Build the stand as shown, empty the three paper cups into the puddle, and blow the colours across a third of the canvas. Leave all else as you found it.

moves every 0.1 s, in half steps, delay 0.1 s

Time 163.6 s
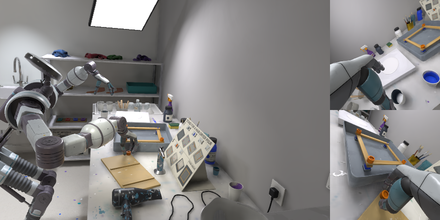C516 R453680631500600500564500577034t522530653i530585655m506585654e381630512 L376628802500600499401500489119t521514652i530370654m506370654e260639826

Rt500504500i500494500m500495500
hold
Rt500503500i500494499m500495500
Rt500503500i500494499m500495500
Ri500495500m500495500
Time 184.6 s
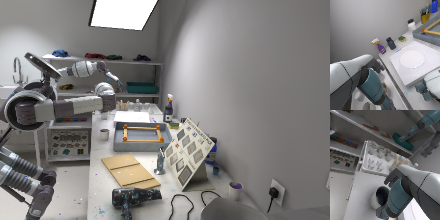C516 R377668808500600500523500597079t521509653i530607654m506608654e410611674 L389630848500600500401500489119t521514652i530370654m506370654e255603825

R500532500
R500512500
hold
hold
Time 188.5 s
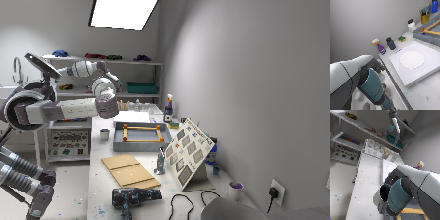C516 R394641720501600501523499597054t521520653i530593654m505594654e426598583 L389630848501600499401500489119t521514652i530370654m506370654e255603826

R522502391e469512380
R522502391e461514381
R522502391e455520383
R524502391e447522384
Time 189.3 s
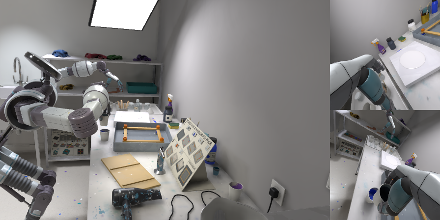C516 R404641674501600501523499597053t521520653i530593654m505594654e403607533 L389630848501600499401500489119t521514652i530370654m506370654e255603826

R517558423
R512586449
R507604474e474538473
R505604493e489532488
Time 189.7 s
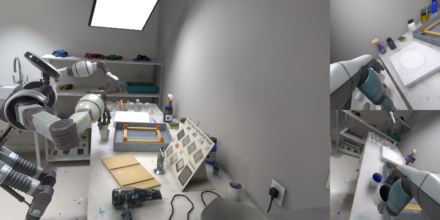C516 R406652660500600500523500597053t521520653i530593654m505594654e394614522 L389630848500600500401500489119t521514652i530370654m506370654e255603826

R502588500e494528493
R500564500
R498540498
R498518500
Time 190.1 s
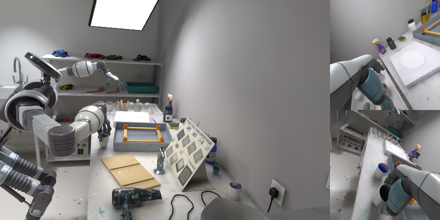C516 R407673658500600500523500597053t521520653i530593654m505594654e392621520 L389629848500600500401500489119t521514652i530370654m506370654e255603825

R500504502
R500502500
hold
hold
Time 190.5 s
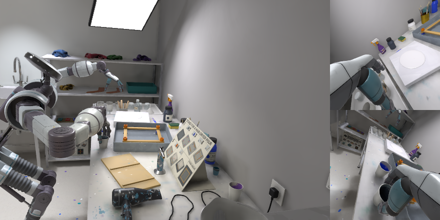C516 R407674659500600500523500597053t521520653i530593654m505594654e392621520 L389630848500600500401500489119t521514652i530370654m506370654e255603825

Rt501504500m500499500
Rt500501500i500499500
Rt500499500i500501500m500501500
hold
Rt500499500i500501500m500501500
Rt500499500i500501500m500502500
Rt500497500i500504500m500503500
Rt500493500i500508500m500507500
Rt500491500i500511500m500510500
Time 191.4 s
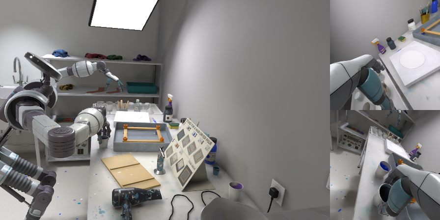C516 R407674658500600500523500597058t521518653i530595654m505597654e392621520 L389630848500600500401500489119t521514652i530370654m506370654e255603825

Rt500492500i500510500m500510500
hold
hold
hold
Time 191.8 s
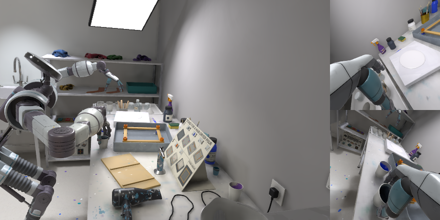C516 R407674658500600500523500597079t521508653i530608654m505608654e392621520 L389630848500600500401500489119t521514652i530370654m506370654e255603825

hold
R500496500 L502502500500502500500
R500482500 L517506492502508498500
R500464500 L536512484504516497500
R500446500 L552518477505522497500
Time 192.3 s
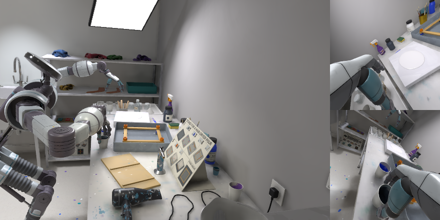C516 R407671658500600500523500597079t521508653i530608654m505608654e392621520 L391630847501600500400501493119t521514652i530370654m506370654e256601825

R502434502500502500500 L562522473507528494500
R507436513502508502500e513474514 L570526471507530492500
R512448530503514504500e523474524 L574530472506532491500e561464497
R518468547506522507500 L575532470506534491500
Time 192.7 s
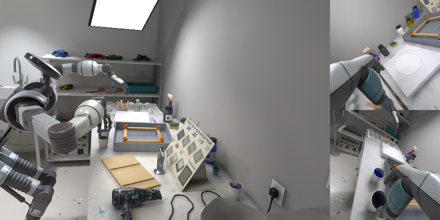C516 R408657661499600501528499596080t521508653i530608654m505608654e395615522 L406636841506600505401505517119t521514652i530370654m506370654e268586824

R527484562508530507500 L577528470508534490500
R528496568510534508500 L577530468508534490500
R529496570510536508500 L577528468506536491500
R529496570510536508500e546492562 L575530470506536491500
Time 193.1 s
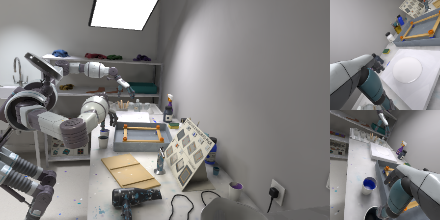C516 R414654675494600508551497586080t521508653i530608654m505608654e405614534 L423642835513599509409508541119t521514652i530370654m506370654e284582824

R527496572509536506500 L575530470506534491500
R527496570509536506500 L575528470508534490500
R528500568509536506500 L573528470509534492500
R529498570509536506500 L573528470507534492500
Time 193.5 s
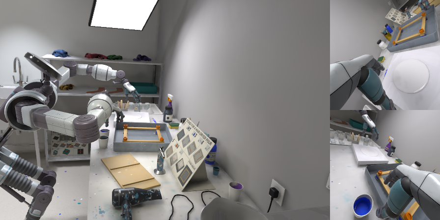C516 R420653691491598516572495570080t521508653i530608654m505608654e414613548 L440648828521597510424510564119t521514652i530370654m506370654e301583822

R527498570510536508500 L575528470507534492500
R527496570510536508500e536498576 L575530470508532490500e585534488
R527496570509536506500e533494579 L573528470508532490500e581548487
R527496570509536506500e531498581 L572528471509534492500e582548483
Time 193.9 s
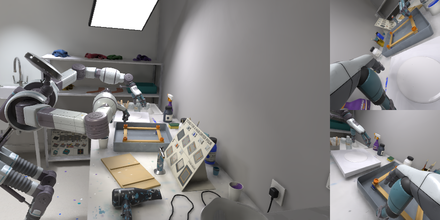C516 R425652704490597524586496551080t521508653i530608654m505608654e421613561 L454653823528595510440510579119t521514652i530370654m506370654e316588820

R527496570508534507500e527502582 L573528470509534492500e589552475
R525498560507530505500e521502573 L575528470507532492500e591558467
R518500547507524503500e516504556 L576530472507532492500e596558460
R510500527505514503500e509504531 L576530472509534492500
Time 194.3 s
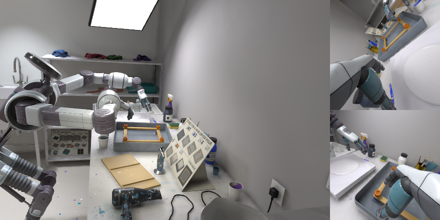C516 R431651719492594532596499527080t521508653i530608654m505608654e427613581 L472660816536593506465507594119t521514652i530370654m506370654e340602813

R504498509502506502500e503500514 L573528470509532492500
L558526474507524494500e582536444
L536526484505514495500e550534465
L514520497504506497500e521520485
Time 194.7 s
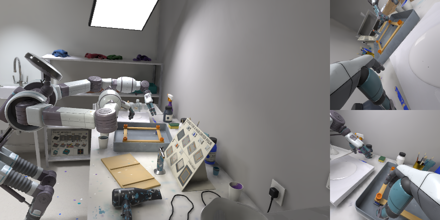C516 R432651720492594533597499524080t521508653i530608654m505608654e427613582 L484665810541591503483504598119t521514652i530370654m506370654e356609803

L504506501
hold
hold
hold
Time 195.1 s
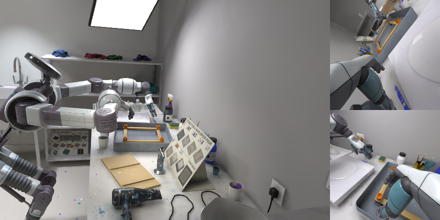C516 R431651721493594533597499524080t521508653i530608654m505608654e427613582 L485667811542591503485504599119t521514652i530370654m506370654e359611801

hold
L500524500
L498548498
L493556497
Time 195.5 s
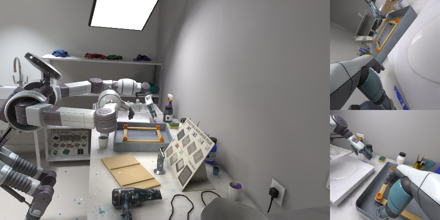C516 R431651720493594533597499524080t521508653i530608654m505608654e427613582 L485672810541591503485503599119t521514652i530370654m506370654e359614801

L487544499
L481526498
L477508497
L471498496
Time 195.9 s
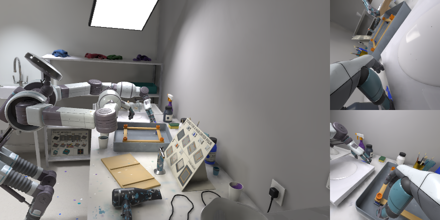C516 R431651721493594533597499524080t521508653i530608654m505608654e427613582 L482678810542591504484503599119t521514652i530370654m506370654e355616804

L466500495500502500500
L460500494
L456500495500502500500t503501500i502500500
L456500495
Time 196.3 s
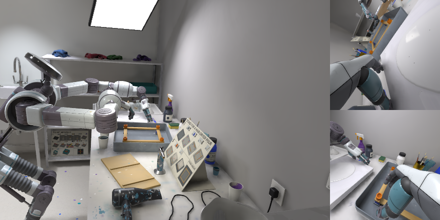C516 R432651720492594533597499524080t521508653i530608654m505608654e427613582 L475678808542591504485503599119t519513652i528370653m506370654e345614811

L458502494500504500500t504501500i503500500
L458502494t504501500i503499500
L456502493t504501500
L456502493498502500500t504501500i503499500
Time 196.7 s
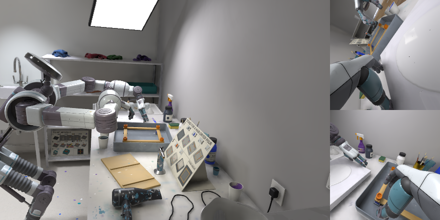C516 R432651720492594533597499524080t521508653i530608654m505608654e427613582 L466678807542591504486503599119t520514652i529370653m506370654e335613816

L456502495t505501500
L456502495500504500500i503500500
L456502493
L456504495
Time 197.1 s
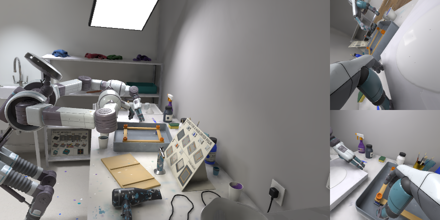C516 R432651720492594533597499524080t521508653i530608654m505608654e427613582 L459678806543590503488503599119t521514652i530371654m506370654e329612819

L456504495498502500500t504501500
L458504493
L458502494i502499500
L456502495500504502500
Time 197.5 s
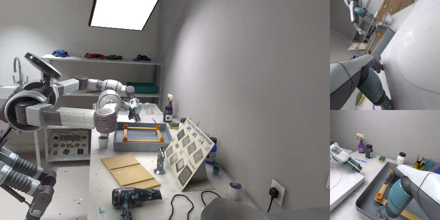C516 R432651720492594533597499524080t521508653i530608654m505608654e427613582 L450678804543590502488503599119t521515652i530370653m506370654e318612823

L456502495
L456504493
L458504494t504499500i501501500
L464504495498502500500
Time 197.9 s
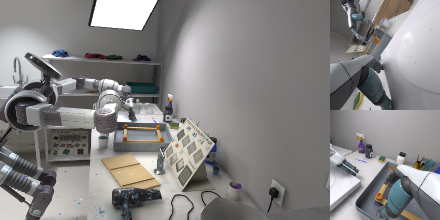C516 R431651720492594533597499524080t521508653i530608654m505608654e427613582 L442678803542591502490503599119t521515652i531369653m506370654e312612825

L473504496
L483502497
L492502500t504501500
hold
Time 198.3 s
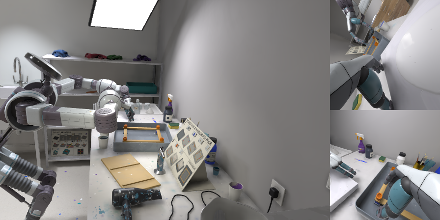C516 R431651720493594533597499524080t521508653i530608654m505608654e427613582 L438678802542591501490504599119t522513652i530371653m506370654e307612826

Li501501500
Lt502501500i500503501
Lt501501499i500504501
Lt501500499i499505501
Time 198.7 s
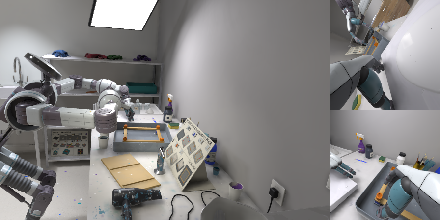C516 R431651720493594533597499524080t521508653i530608654m505608654e427613582 L437678802542591501491504599119t524514652i531373654m506370654e307612826

Li499502501
Lt500499500i499498500
Lt499500501i500495499
L500500500i500496499
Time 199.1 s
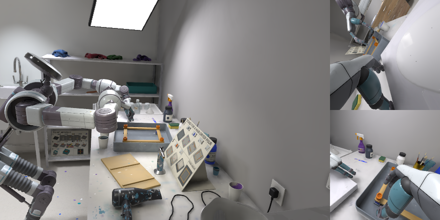C516 R431651721493594533597499524080t521508653i530608654m505608654e427613582 L437678802542591501491504599119t525514651i530374655m506370654e307612826

hold
hold
L511490502500502500500t499500500
L521474504t498500500
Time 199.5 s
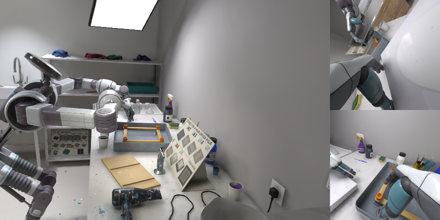C516 R431651721493594533597499524080t521508653i530608654m505608654e427613582 L438678802542591500491504600119t524514652i530370654m506370654e308612826

L519442502
L505418503500498502500
L473430518503488505500
L442462535504478511500
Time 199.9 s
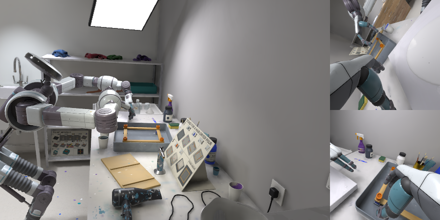C516 R432651720492594533597499524080t521508653i530608654m505608654e427613582 L440665803541591501490503599119t521514652i530370654m506370654e309608826

L424482547503472516500
L422484549502470518500
L422486549502468518500
L422484549504468518500
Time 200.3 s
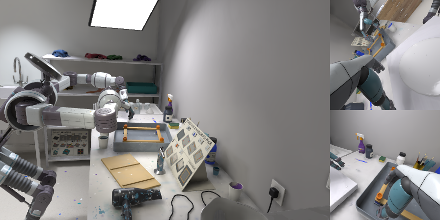C516 R431651721492594533597499524080t521508653i530608654m505608654e427613582 L421661814527595512466498594119t521514652i530370654m506370654e291606828

L422484549504470520500
L420484549504470520500
L423484551504470518500
L427484550504470518500
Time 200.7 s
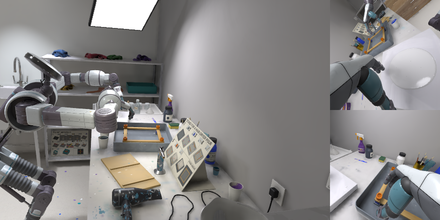C516 R431651720492594533597499524080t521508653i530608654m505608654e427613582 L406658824513597518449491585119t521514652i530370654m506370654e280607829

L437488540503476516500
L453492528502482512500
L477496515502490508500
L493498506501496504500
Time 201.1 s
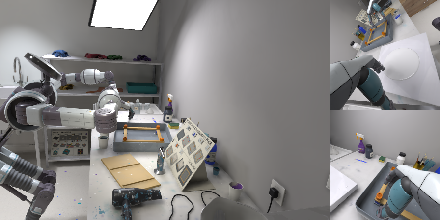C516 R431651720493594533597499524080t521508653i530608654m505608654e427613582 L393655832501598521437484576119t521514652i530370654m506370654e270609829

hold
hold
hold
B499502499
B497506497
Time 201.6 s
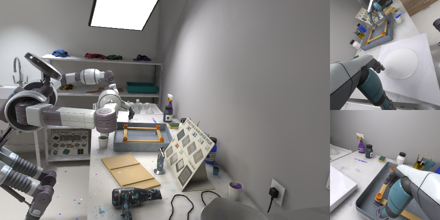C516 R431651720493594533597499524080t521508653i530608654m505608654e427613582 L393655832500598521436483575119t521514652i530370654m506370654e270609829

B495511496
B493515494
B492519492
B490523490
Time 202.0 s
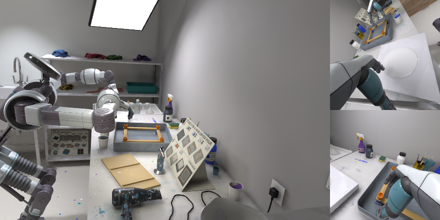C516 R429651722493594533597499523080t521508653i530608654m505608654e422613584 L392655834500598521437483576119t521514652i530370654m506370654e269609834

B489526489
B487529488
B486532487
B485535486
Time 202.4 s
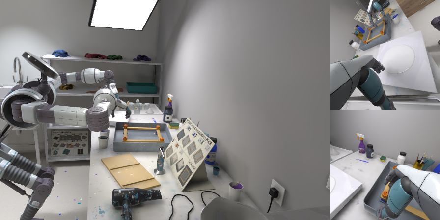C516 R424651726494594534598499520080t521508653i530608654m505608654e414613588 L390655839500598521440483578119t521514652i530370654m506370654e268609841

B484537485
B484538484
B483538484
B483538484
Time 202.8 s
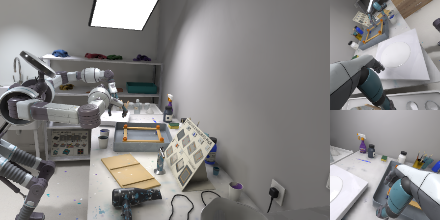C516 R416651733496594534599499516080t521508653i530608654m505608654e400613595 L388655847501598521443483581119t521514652i530370654m506370654e266609854

B483538484
B484538485
B484536485
B485534486
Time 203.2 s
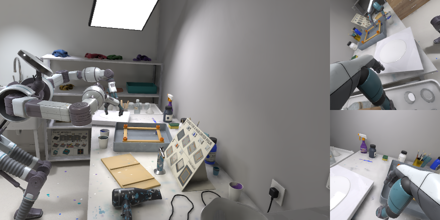C516 R408651741497594534599499510080t521508653i530608654m505608654e383613605 L385655856503598521448483584119t521514652i530370654m506370654e263609872

B486532486
B487530488
B488527489
B490523491
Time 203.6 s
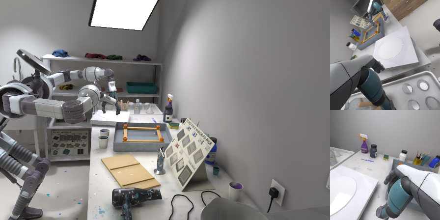C516 R402651746499594534600499507080t521508653i530608654m505608654e374613610 L384655862503598521451483585119t521514652i530370654m506370654e263609881

B492519492
B494515493
R502502498 B495511495
B497507497
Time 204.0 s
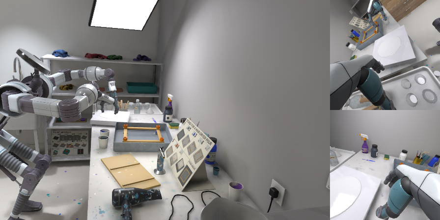C516 R399651750500594534600499504080t521508653i530608654m505608654e366613616 L383655867504598521453484587119t521514652i530370654m506370654e263609889

hold
hold
hold
hold
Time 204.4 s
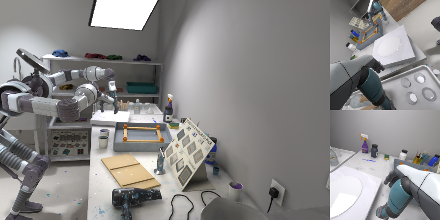C516 R398651751500594534600499504080t521508653i530608654m505608654e366613616 L383655868504598521453483587119t521514652i530370654m506370654e263609890

hold
hold
Rt500499500i499502500m500498500
Rt500494501i497508501m500483495
